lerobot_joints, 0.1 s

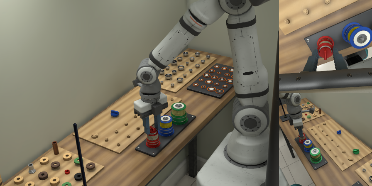R joints -20 3 136 0 40 42, 369 114 77, 0 0 -100, -38 -93 0, 33. Torso joints 370. Camera -362 1234 994, 49 -71 -50, -84 -53 -7
{"j1.pos": -20.3, "j2.pos": 3.0, "j3.pos": 136.5, "j4.pos": 0.0, "j5.pos": 40.2, "j6.pos": 42.4, "grip.pos": 30, "t1.pos": 369.6}

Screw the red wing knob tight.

{"j1.pos": -20.3, "j2.pos": 3.0, "j3.pos": 136.5, "j4.pos": -0.1, "j5.pos": 40.1, "j6.pos": 10.0, "grip.pos": 30, "t1.pos": 369.6}
